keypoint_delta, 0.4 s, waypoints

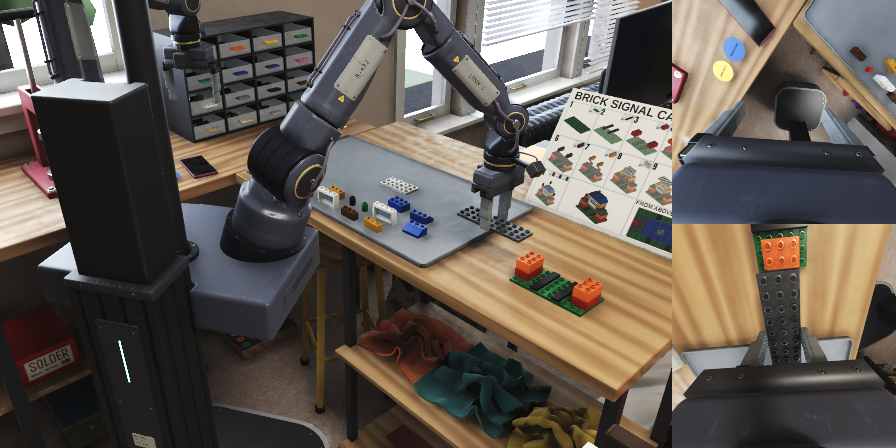R 314 608 1119, 0 100 0, -78 0 -63, 47. L -360 431 1465, 0 100 0, 96 0 -29, 110. Base. Camera 700, -1 48 88, 100 3 0

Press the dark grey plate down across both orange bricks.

R562507420492501494509501504 L500500500500500500500500500 B500500500
